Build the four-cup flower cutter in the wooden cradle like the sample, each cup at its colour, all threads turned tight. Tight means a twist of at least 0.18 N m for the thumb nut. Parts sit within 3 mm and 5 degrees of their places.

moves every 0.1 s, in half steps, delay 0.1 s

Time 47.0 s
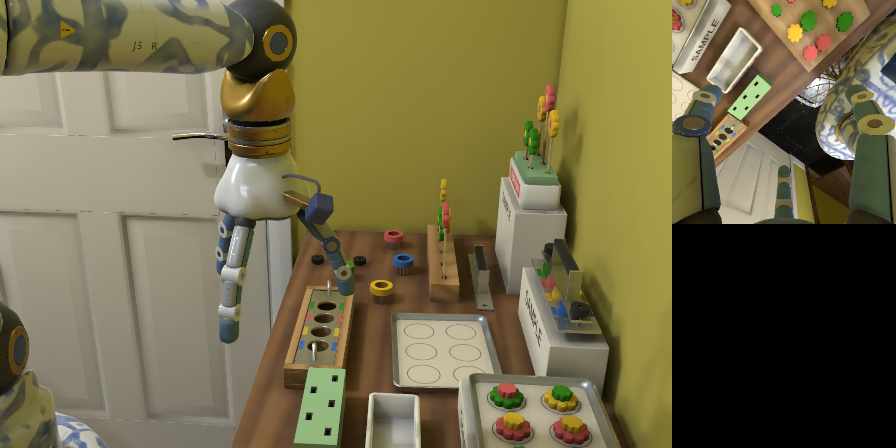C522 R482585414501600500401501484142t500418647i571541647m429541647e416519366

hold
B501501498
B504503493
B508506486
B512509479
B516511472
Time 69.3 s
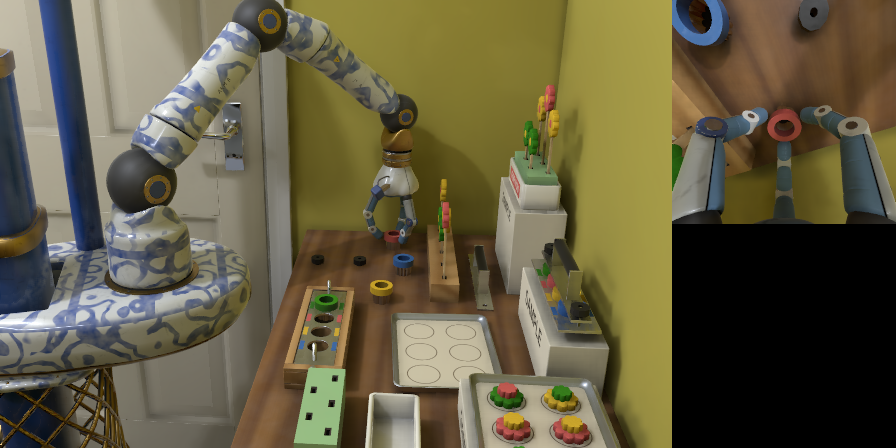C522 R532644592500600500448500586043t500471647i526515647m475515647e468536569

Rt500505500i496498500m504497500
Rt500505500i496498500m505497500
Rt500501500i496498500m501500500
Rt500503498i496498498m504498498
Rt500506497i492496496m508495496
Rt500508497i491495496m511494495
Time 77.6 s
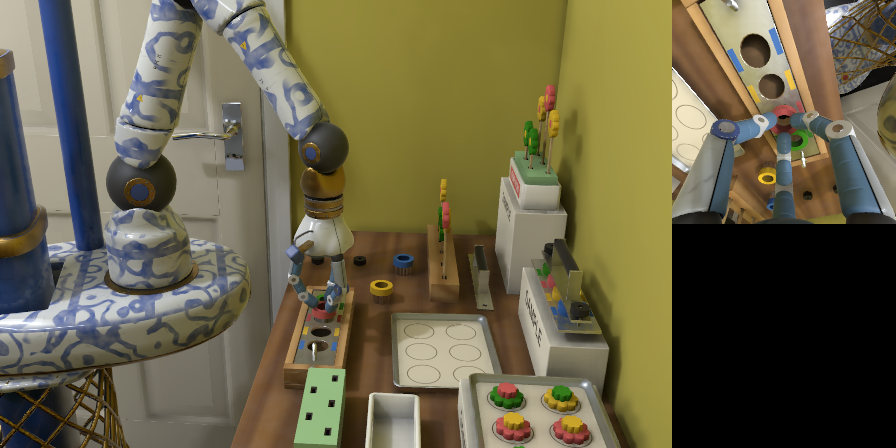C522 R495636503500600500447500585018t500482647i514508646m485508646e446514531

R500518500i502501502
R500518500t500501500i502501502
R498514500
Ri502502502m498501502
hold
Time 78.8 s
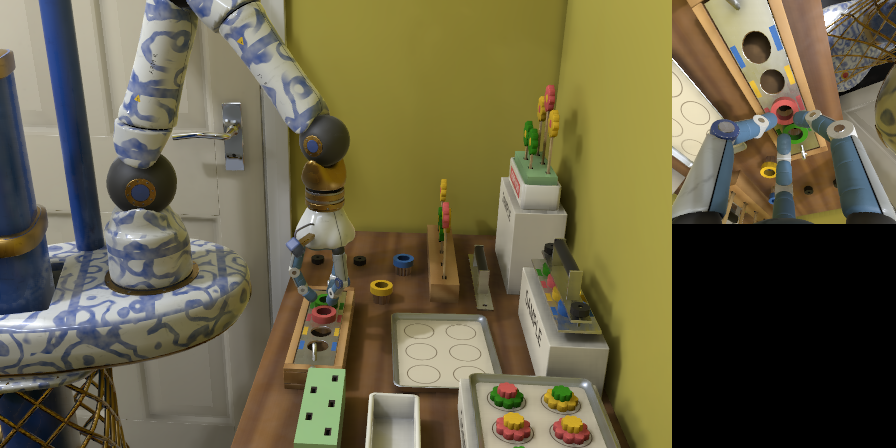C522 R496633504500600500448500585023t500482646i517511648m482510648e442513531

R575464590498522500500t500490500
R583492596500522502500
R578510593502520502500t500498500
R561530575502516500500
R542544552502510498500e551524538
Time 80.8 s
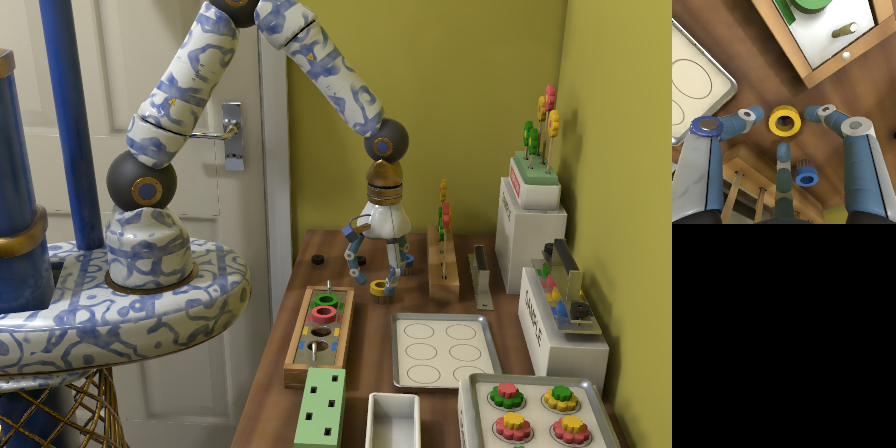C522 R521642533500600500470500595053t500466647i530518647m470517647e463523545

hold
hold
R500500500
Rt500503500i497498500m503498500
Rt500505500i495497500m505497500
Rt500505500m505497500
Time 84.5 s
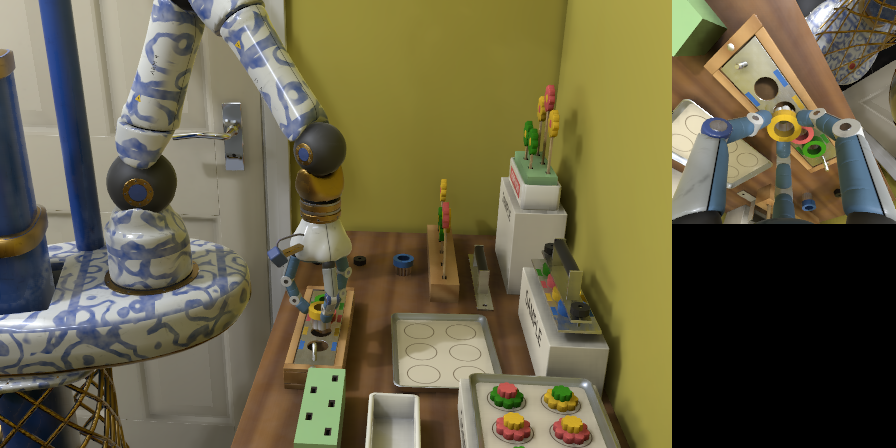C522 R494633493500600500470500595033t500476646i521512646m478512646e447514529

R498504500500510500500
R498508498500520500500
R498510498500526500500
R500510500500526500500
R500510500500516500500
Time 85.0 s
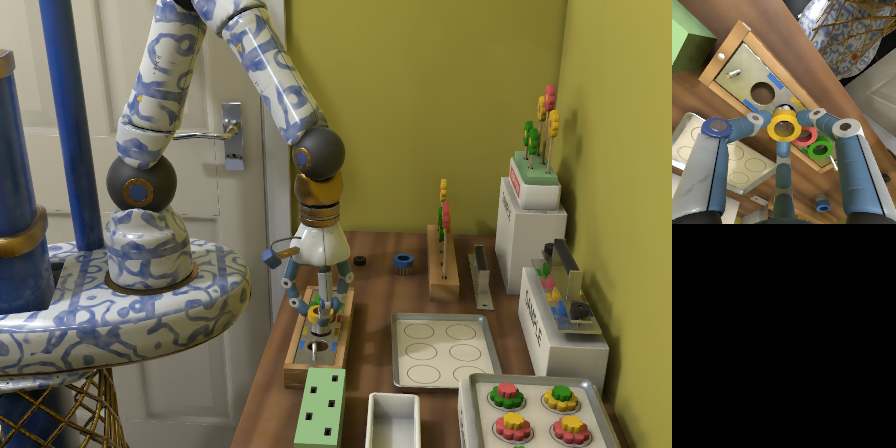C522 R494634492500600500485500599033t500476646i521512646m478512646e448515529

R500510500
R500510500
R500510500500500500500
R500504500500512500500
R500496500500526500500
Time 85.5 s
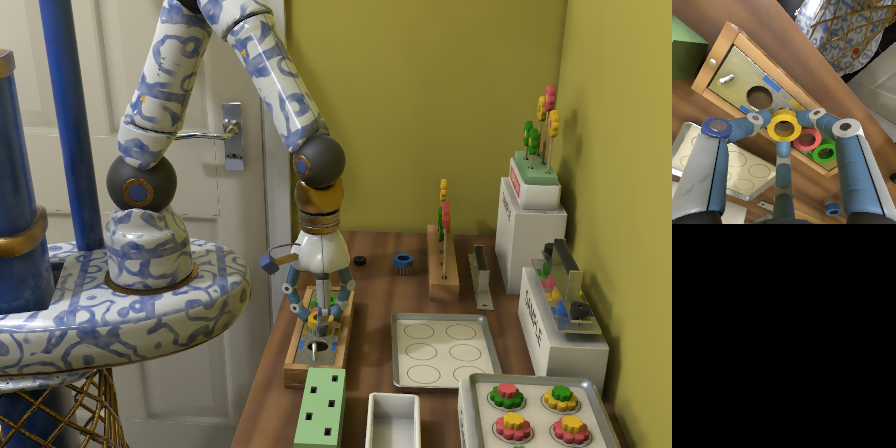C522 R494637493500600500490500600033t500476646i521512646m478512646e451516529

R500492500500532500500
R500496500500534500500
R500498500500536500500
R500500500500536500500
R500500500500534500500
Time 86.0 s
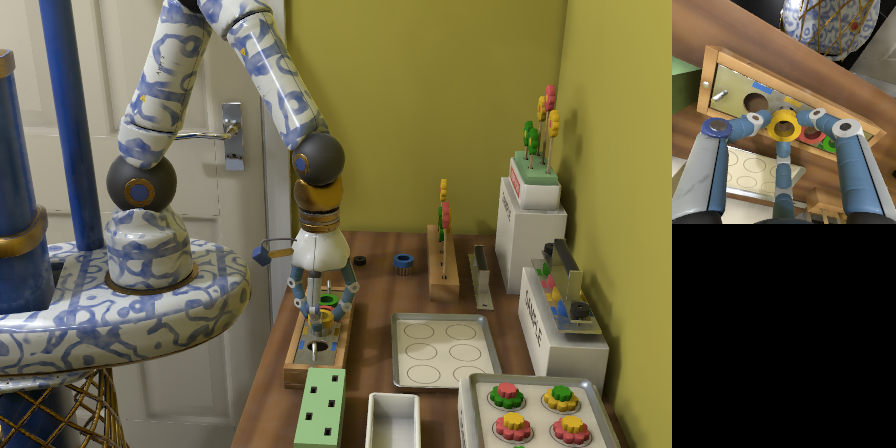C522 R494636493500600500521500598033t500476646i521512646m478512646e450516530

R500500502500534500500e507502513
R500504500500524500500
R500508500
R500502500500512502500
R498494500500526500500
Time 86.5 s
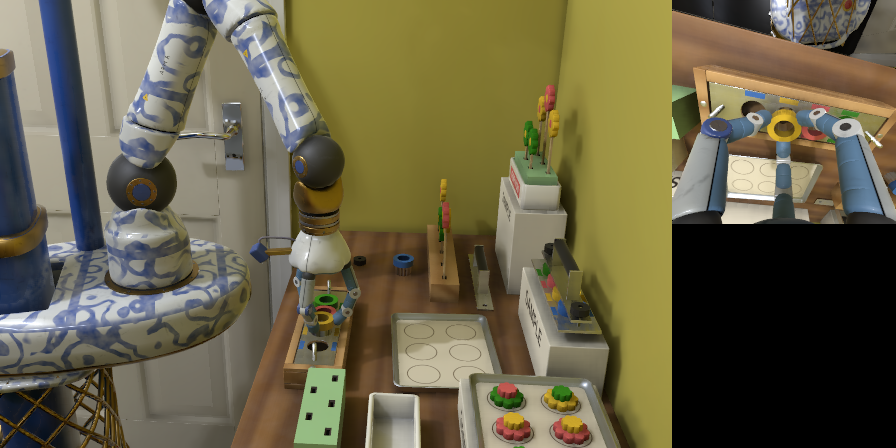C522 R494637493500600500541500591033t500476646i521512646m478512646e452516532

R498494500500534500500
R500496500500534500500
R502498502500534500500
R500500500500534500500
R500500500500534502500
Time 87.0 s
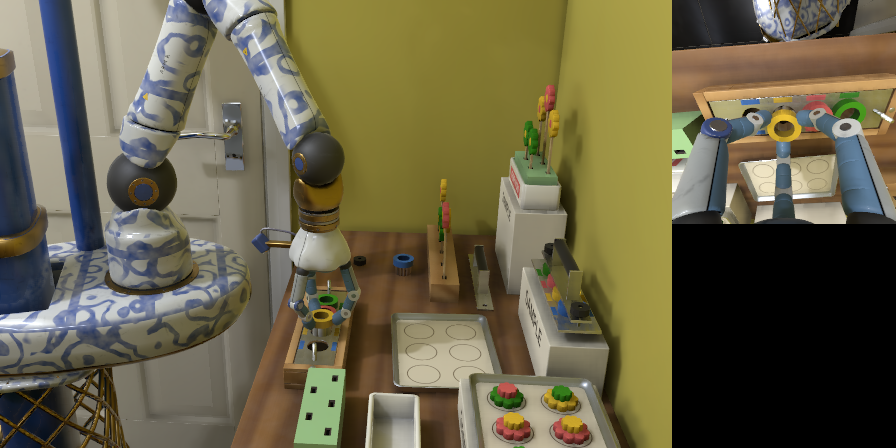C522 R494636493500600500567500574033t500476646i521512646m478512646e452516534

R500500500500534502500
R500504500500524500500
R498508500
R500500500500498500500i489496496m512494495
R500496500500498500500
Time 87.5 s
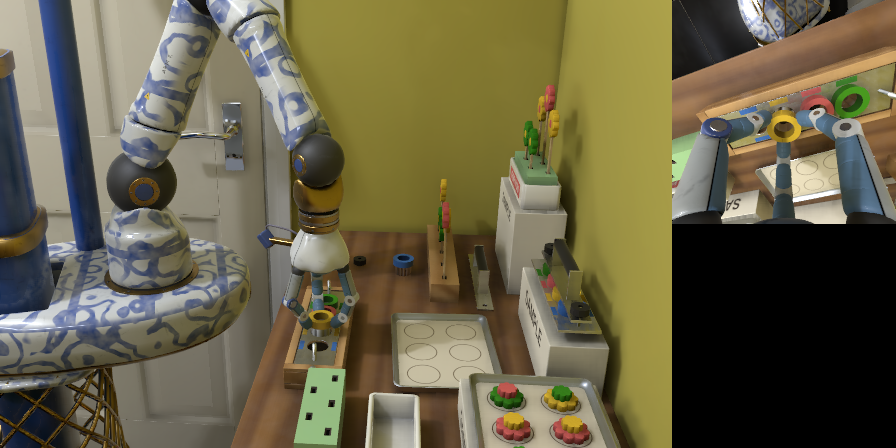C522 R494637493500600500581500559032t500476646i520512646m478512646e454517535

R500498500
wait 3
Rt500506498i491496497m510494496
Rt500502499i497499499m504498499
R500500500498502500500t500499500i501500500m499500500
Rt500499500i501501500m499501500
R500500500500500500500t500498500i501501500m498501500
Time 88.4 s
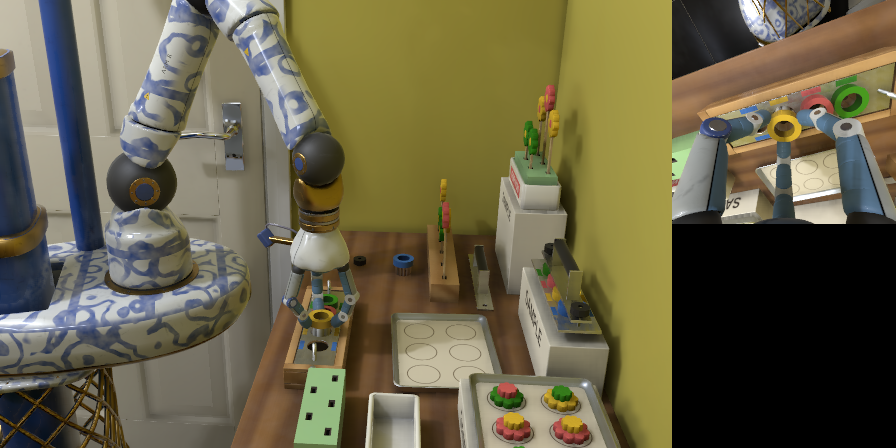C522 R494636493500600500581500559035t500474646i522513646m477513647e453517535

Rt500498500i502501500m498501500
Rt500497500i502501500m498501500
Rt500499500
Rt500499500i502501500m499501500
R500492500t500499500
R500484500t500501501i498499500m503499500
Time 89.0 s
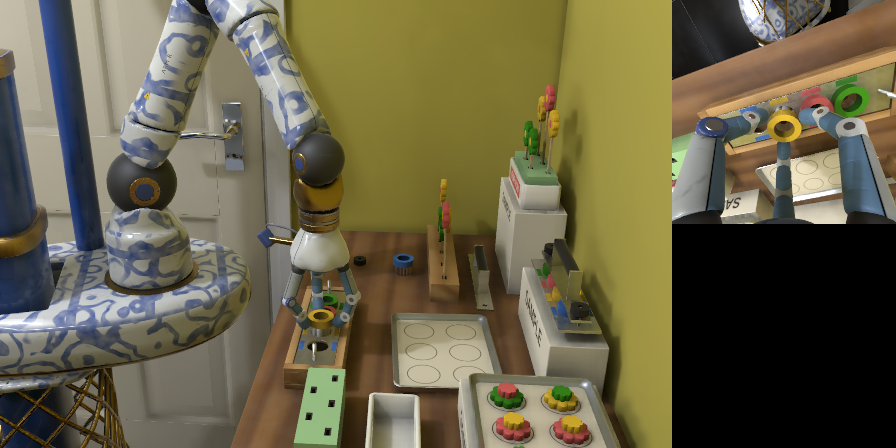C522 R494636493500600500581500559041t500472646i524514647m475514647e453517535

R500482500t500504501i496497500m505497500
R502484500t500504500
Rt500506500i496497500m505497500
R500496500t500504498i496498498m505497498
Rt500514494i484491492m517490491
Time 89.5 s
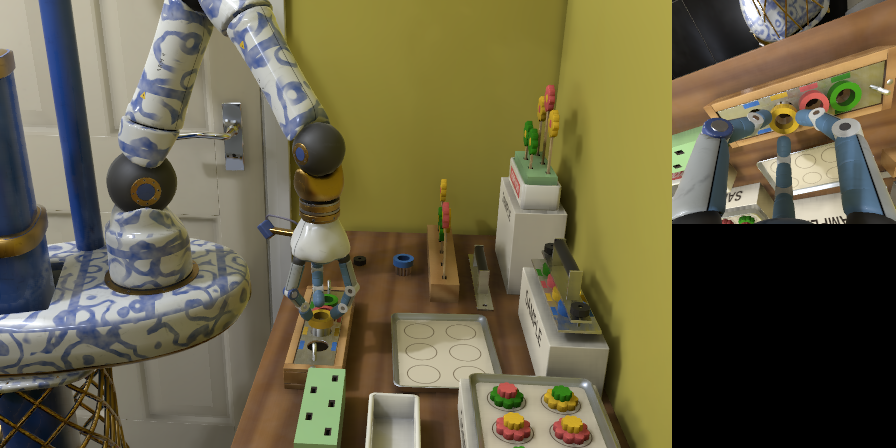C522 R494633493500600500581500559031t500476647i520511647m480511647e450515535

Rt500504500i497498500m504498500
Ri500500502
Rm494504504
Rt500509496i488494494m512493494
Rt500501500i500500501m499500500
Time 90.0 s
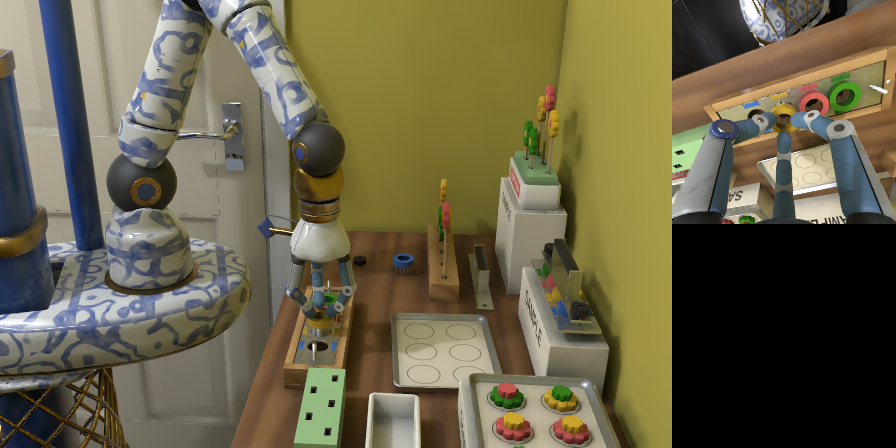C522 R494633493500600500581500559019t500482646i516509646m486508646e450515535

Rt500505498i494496497m507496497
Rt500495503i506503504m493504504
Rt500497502i504502502
hold
R500502500
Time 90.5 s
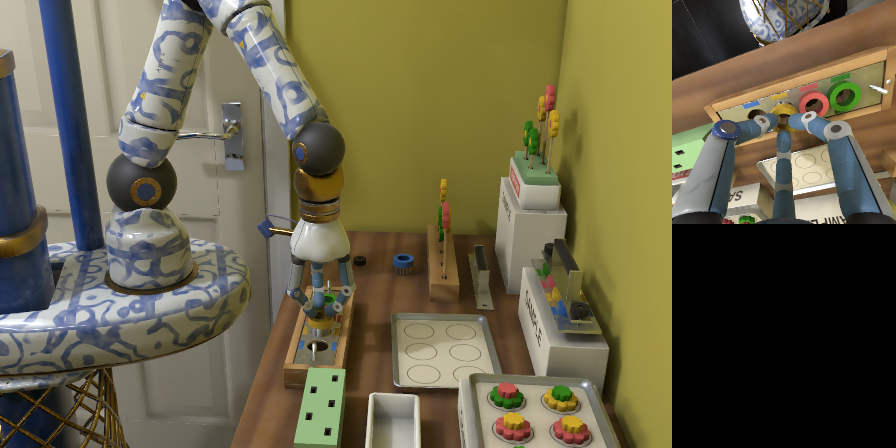C522 R494633493500600500581500559016t500483646i514508646m486508646e450515535

R500508500m499501500
R500512500
R500512500
R500514500
R500518502i501501501
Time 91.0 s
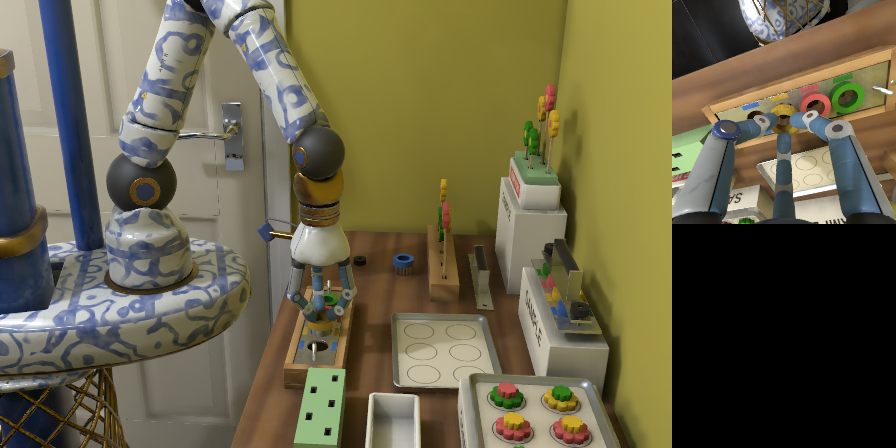C522 R494634493500600500581500559018t500483647i515508646m485509646e451516535

R500518502
R500516500
R500516500t500499500
R500516500
R500514500i501501501
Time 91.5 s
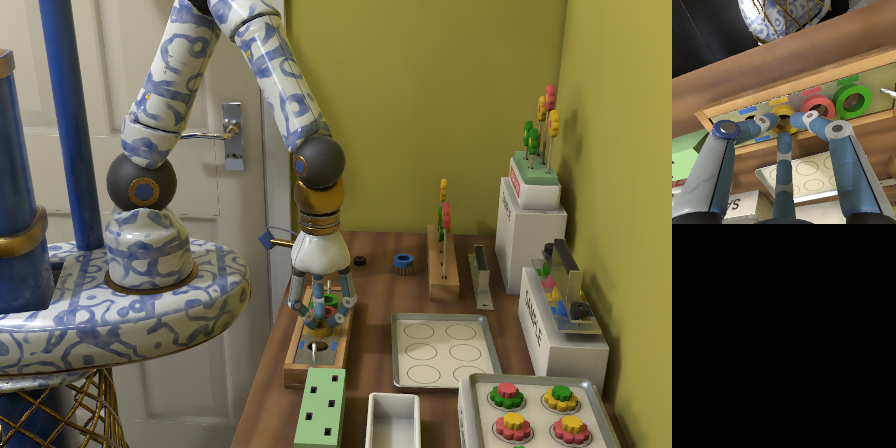C522 R494637493500600500581500559018t500483646i515508646m485509646e454517535

Rm499500501
Ri501502501
Rt500498501
hold
R500504500
R500484500t500501500i498499499m502498499
R506458511500504500500t500499500i499500499m501499499
R517434531500510500500t500494500i505502500m495502500
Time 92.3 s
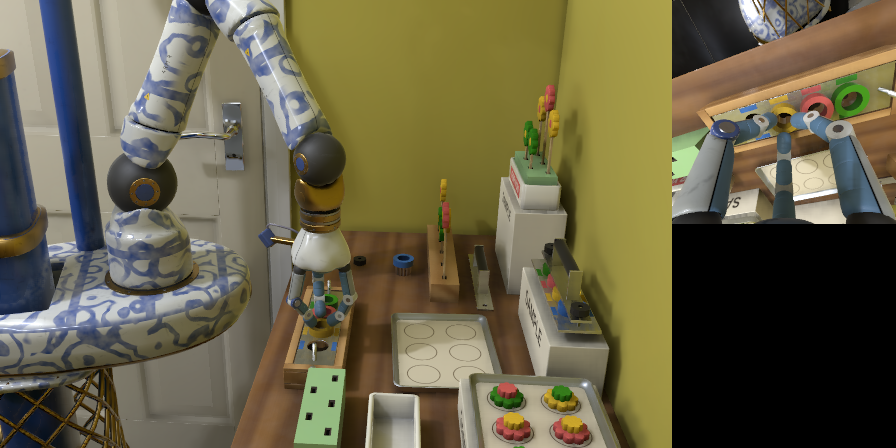C522 R494635493500600500581500559018t500483646i514509646m486508646e453517535

R530434555500516502500t500486501i513507501m487508501
R547448582500524502500t500484500i515509501m484509501e473492526
R557468602500530502500t500489500
R562484613500532502500
R561494611500534500500
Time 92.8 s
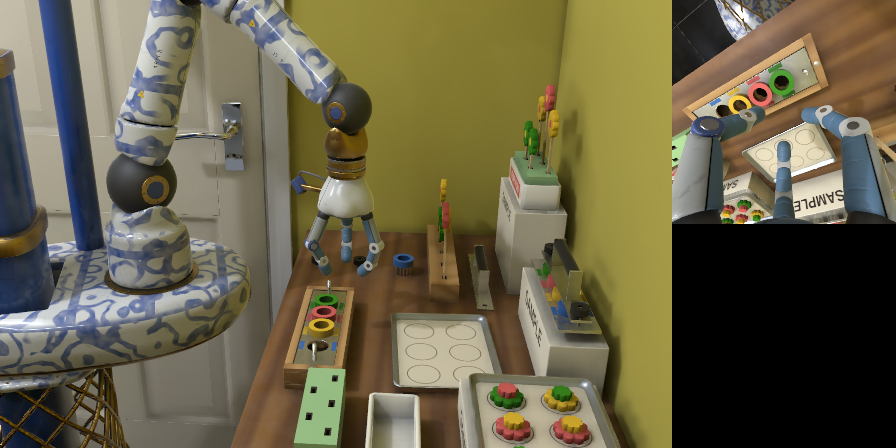C522 R506622513500600500591501541050t500467646i528517647m471516646e444514540

R561498611500536500500
R562502613502536500500
R564504613502536500500e533534568
R561508608502532500500e534538570
R557514602502526500500
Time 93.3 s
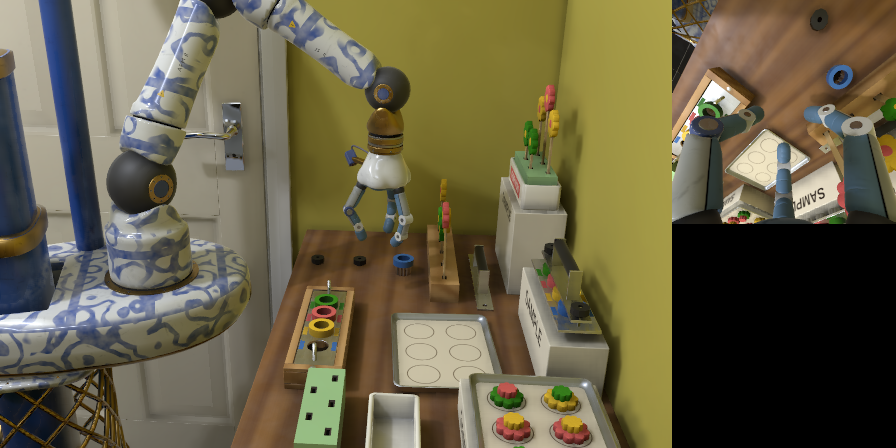C522 R523622542499600499600501510053t500466647i529518647m470517646e452520556

R550524587502520500500
R540536569502516498500
R526542545502510498500
R513540520
R503530503
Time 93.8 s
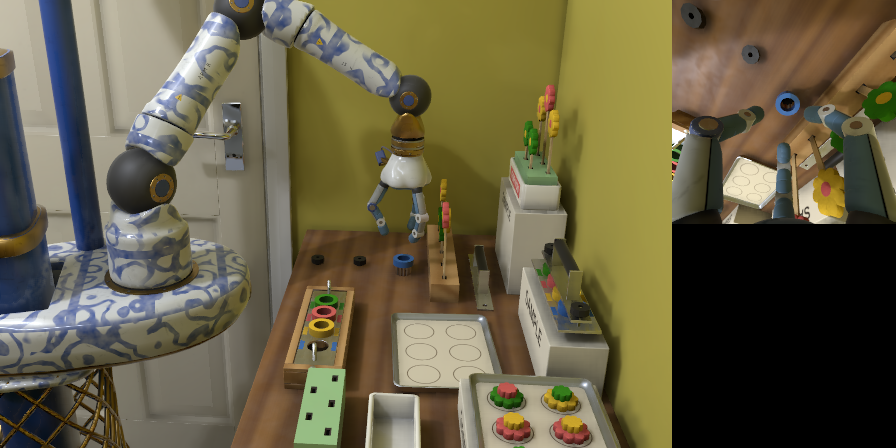C522 R533630561499600500600501495053t500466647i529518647m470517646e460530569

hold
R500504500
hold
hold
R500516502
R501532504
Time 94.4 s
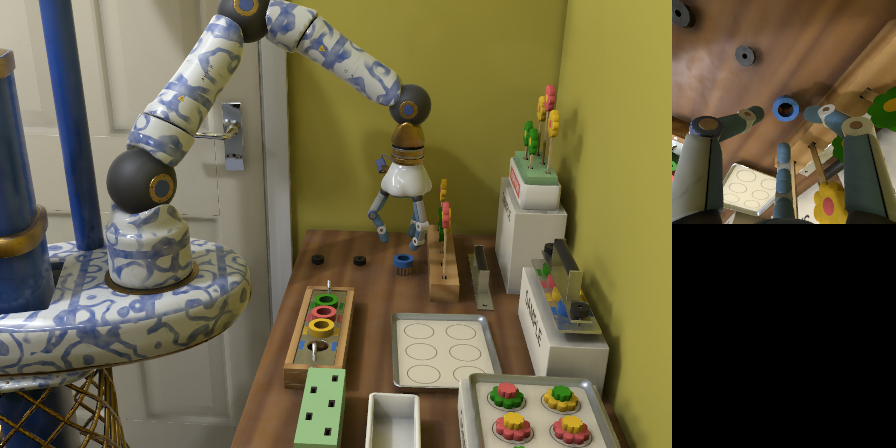C522 R533633561500600500600500495053t500466647i529518647m470517646e462532570

R503538503
R500538502
R500532500
R500524500
R500514500
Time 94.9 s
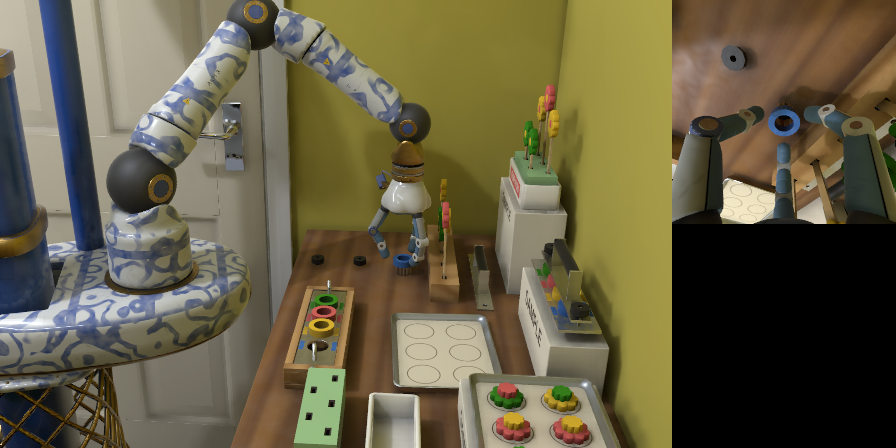C522 R534642562500600500600500495053t500466647i529518647m470517646e465536572

R500504500
hold
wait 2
Rt500503500i498498500m502499500
Rt500505500i496497500m504498500
hold
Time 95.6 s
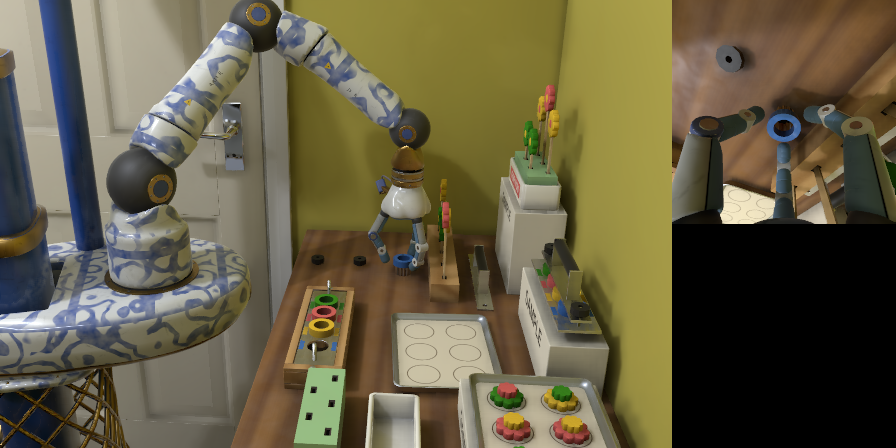C522 R534644562500600500600500495052t500466647i529517647m470517646e466536572

Rt500505500i496498500m504498500
Rt500505500i496498500m504498500
Rt500505500i496498500m504498500
Rt500505500i496497500m504498500
Rt500505500i496497500m504498500
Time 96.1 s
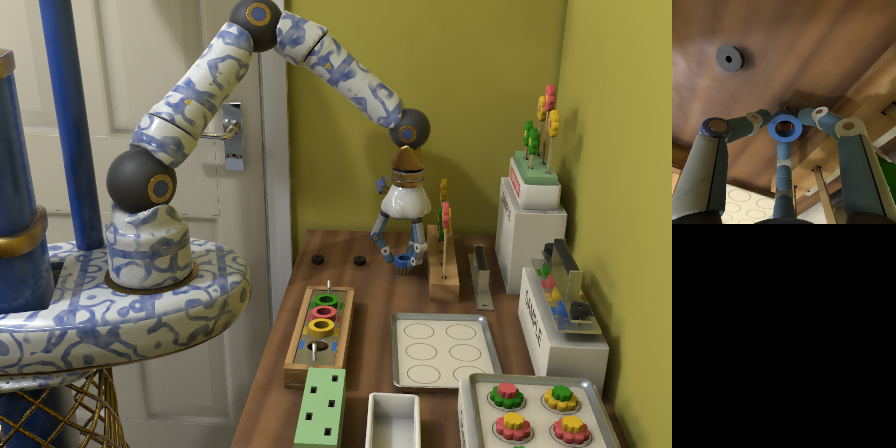C522 R534644562500600500600500495037t500475647i523513647m476514646e466536572

Rt500501500i499500500m500499500
Rt500503498i495497498m504497498
Rt500506497i491495496m509494496
Rt500509496i489493495m512493495
hold
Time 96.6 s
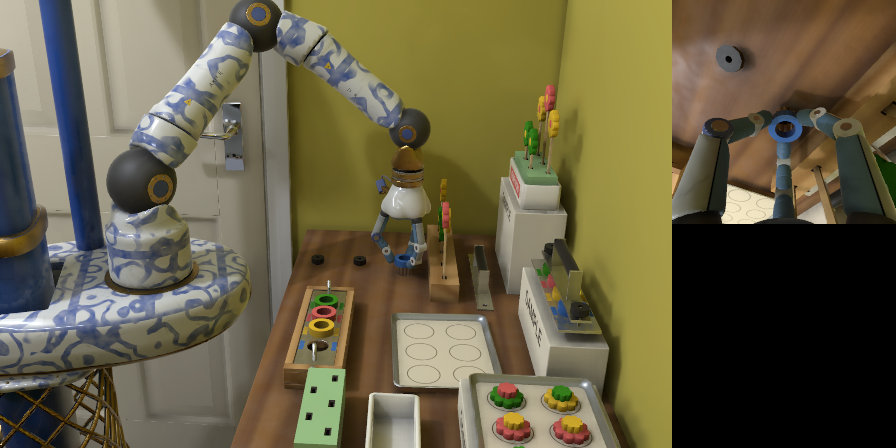C522 R534644562500600500600500495033t500477646i521512646m477513646e466536572

Ri490495496m511494496
hold
hold
R500478500e490494502
R498454498e479484498
R493430487
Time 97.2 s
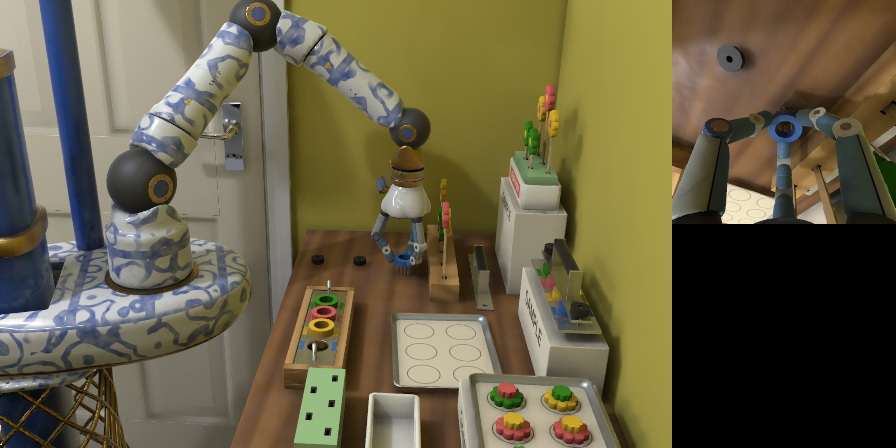C522 R534642562500600500600500495032t500477646i521512646m478513646e465536572

R485418469500502500500
R470424437500504500500
R456440411500504502500
R448464395500506502500
R444482387498506500500e468466450
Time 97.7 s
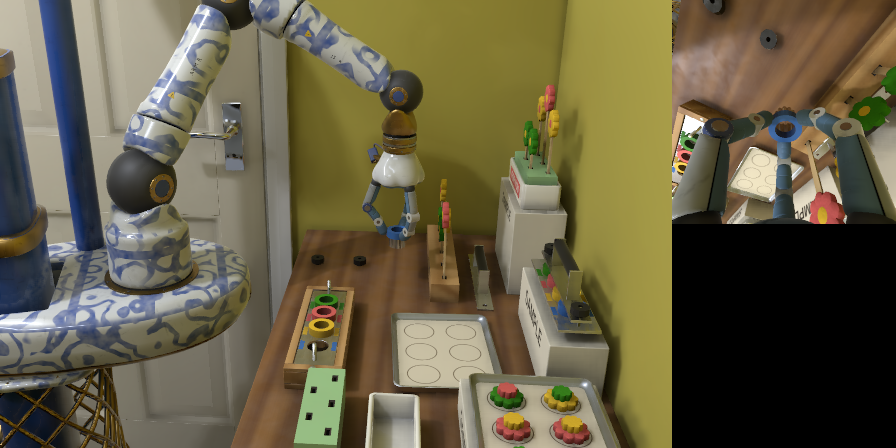C522 R529625553500600501600500493032t500477646i521512646m478513646e455524563

R442494386498506500500e473472453
R442498384498506502500e479478451
R444500383498506502500i489496495e483482452
R444500383498506500500e488484454
R442502384498506500500e492488457
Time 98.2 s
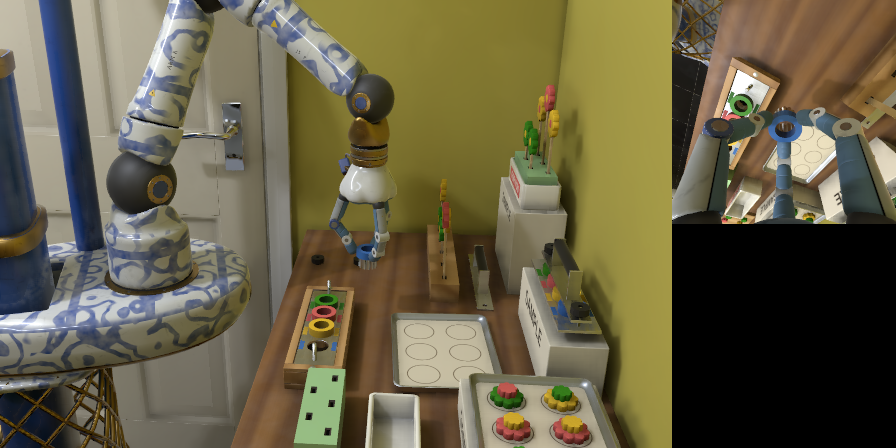C522 R512621520500600501599500487032t500477646i521512646m478513646e448517549

R442506384e500494461
R447510389498504500500
R452518402498504500500
R462530420
R473540441498502500500
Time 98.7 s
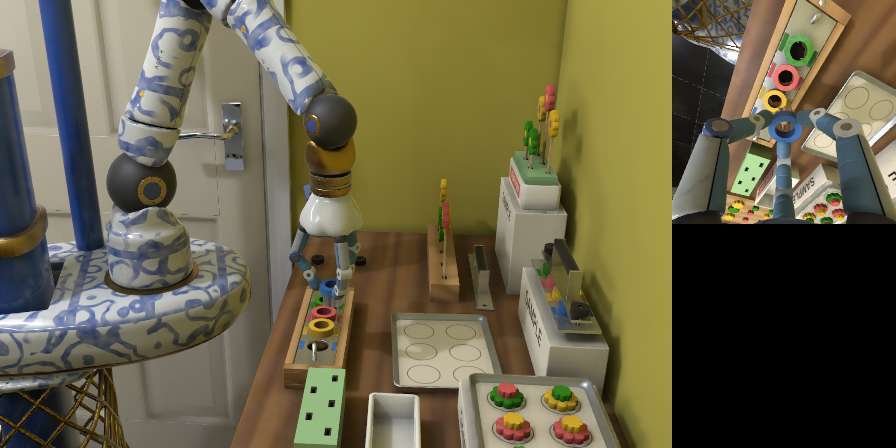C522 R497623491500600501599500483032t500477646i521512646m477513646e449515538

R485540469
R494534489
R500520498
hold
hold
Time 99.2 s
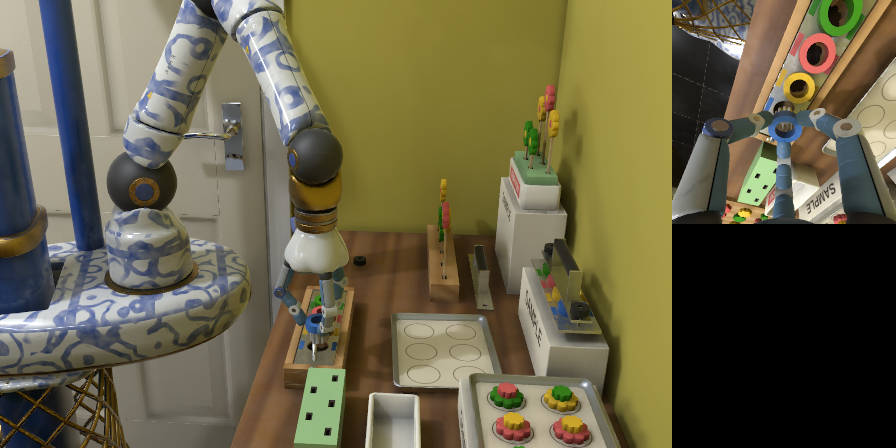C522 R493632482500600500598500482032t500477646i521512646m477513646e457518535

hold
R498502500
R496504501t500507498i490496497m512493495
R494506501500498500500
R496508501
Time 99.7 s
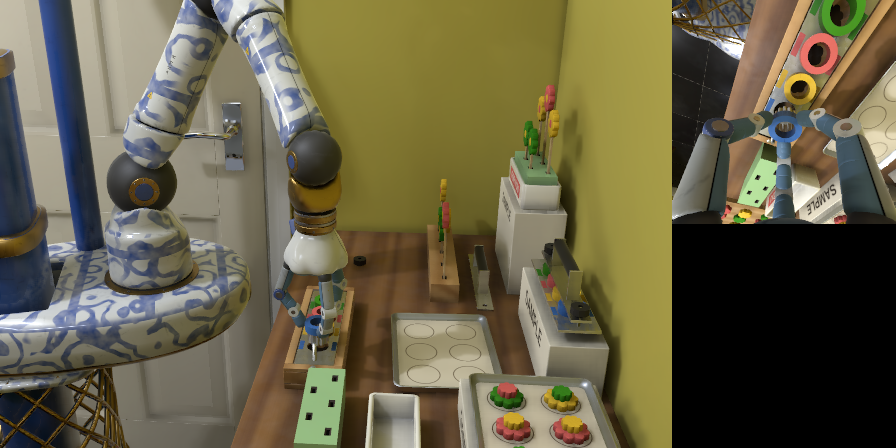C522 R492633482500600500598500482032t500477646i521512646m477513646e457518535

R500508500500498500500
R500508500500498500500
R500508500500498500500
R500510500
R500510500
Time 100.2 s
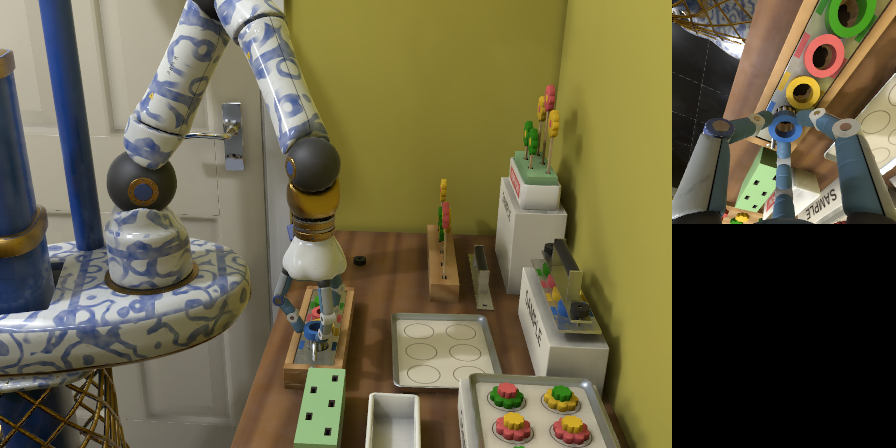C522 R492635483500600500599500484032t500477646i521512646m478513646e458519534

R500510500
R500500500
R500498500
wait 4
Rt500506497i491496496m511495495
Rt500503499i496498498m505498498
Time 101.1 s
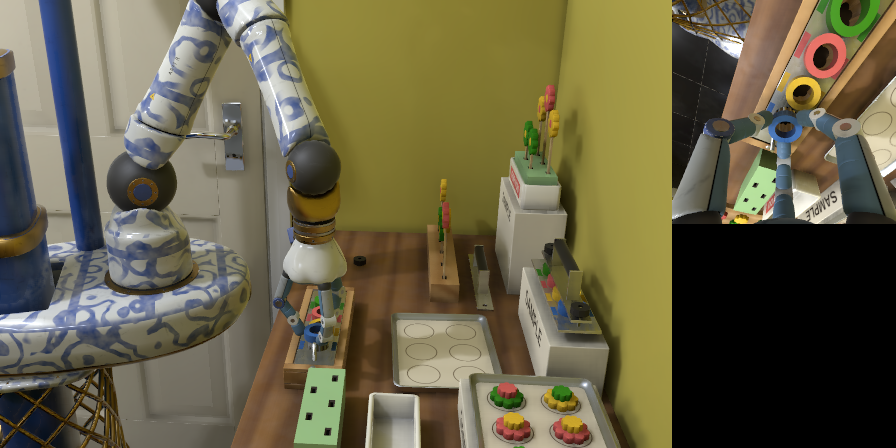C522 R492636483500600500599500484032t500477646i521512646m478513646e459519534

Rt500499500i501500500m499500500
Ri501501500m499500500
Rt500498500i501501500m499500500
Rt500498500i502501500m498501500
Rt500496500i503502500m497502500
Rt500497500
Rt500497500m499501500
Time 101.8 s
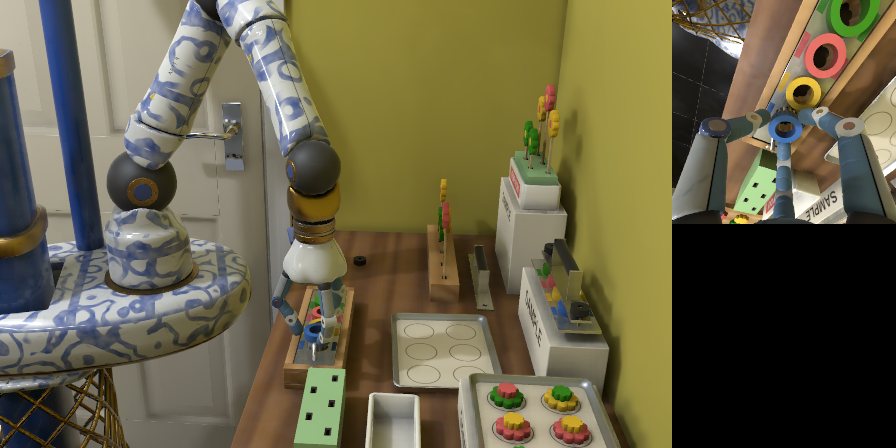C522 R492636483500600500599500484040t500473646i524514646m474515646e459519534

Rt500498500m501500500
hold
R500494500
R500486500t500501500i499499500
R502482500t500505500i496497500m504497500
R503482497
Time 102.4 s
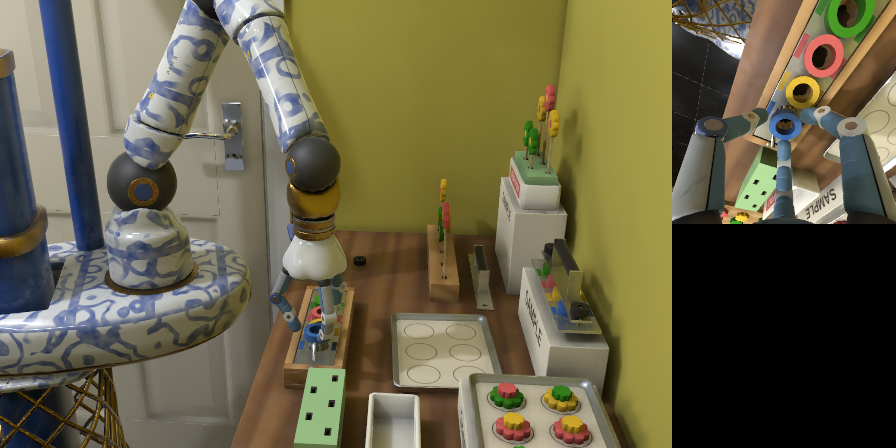C522 R492635483500600500599500484043t500471646i525515647m475515646e458519534

R503488497t500505500i496498500
Rt500505500i496498500m504498500
Rt500501500i498499500m502499500
Rt500511496i486492494m514492494
Rt500503500i498499500m502499500
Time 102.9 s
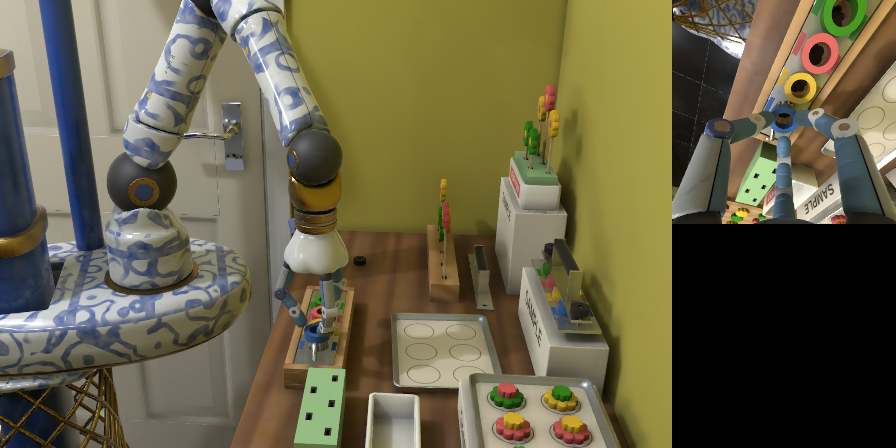C522 R493632482500600500599500484030t500478646i520512647m480512646e457518534

Rt500503501i497498501m503499501
Rt500503499i495497498m505497498
Rt500520489i475485483m525485483
Rt500500501i500500501m499500500
Rt500505498i494496497m506496497
